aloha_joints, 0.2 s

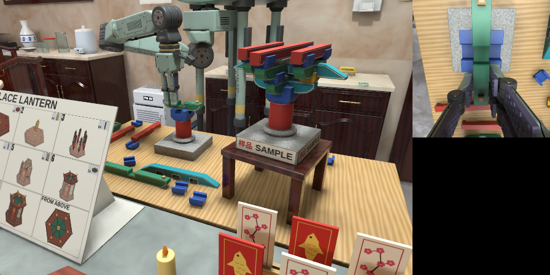R joints 28 101 -71 122 -70 99 -14, 536 219 177, -1 1 -100, 93 37 0, 19. Torso joints 614. Base. Camera 1069 962 421, -62 -68 -39, -73 68 -2
[0.497, 1.768, -1.246, 2.137, -1.221, 1.722, -0.246, 0.16, 0.614, 0.000, 0.000, 0.000]

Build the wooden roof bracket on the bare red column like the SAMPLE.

[0.500, 1.759, -1.260, 2.148, -1.235, 1.713, -0.244, 0.08, 0.614, 0.000, 0.000, 0.000]
